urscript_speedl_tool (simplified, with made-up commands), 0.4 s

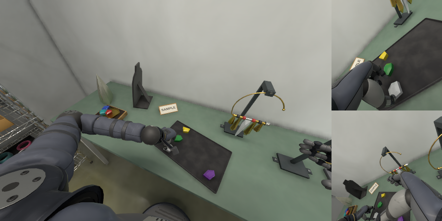R 354 263 100, -83 28 49, 54 16 83, 96, tips 15 -12 123, 21 106 124, 4 106 125, -13 107 122, -28 104 102. L 21 552 304, 0 100 0, -64 0 -77, 28, tips 15 -17 125, 15 -77 125, 6 -44 74, -10 -40 66, -22 -39 59. Base. Camera 619, 0 70 71, 100 0 0

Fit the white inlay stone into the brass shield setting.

right: speedl(in_tool([0.000, 0.000, 0.000, 0.00, 0.00, 0.00]), a=5)
right: rq_move(0)
right: set_thumb([0.000, 0.000, 0.000])
right: set_index([0.000, 0.000, 0.000])
right: set_middle([0.000, 0.000, 0.000])
right: set_ring([0.000, 0.000, 0.000])
right: set_little([0.000, 0.000, 0.000])
left: speedl(in_tool([-0.001, 0.001, 0.063, 0.00, 0.00, 0.00]), a=5)
left: rq_move(182)
left: set_thumb([0.000, -0.003, 0.000])
left: set_index([0.000, 0.000, 0.000])
left: set_middle([0.000, 0.000, 0.000])
left: set_ring([0.000, 0.000, 0.000])
left: set_little([0.000, 0.000, 0.000])
set_base([0.000, 0.000, 0.000])
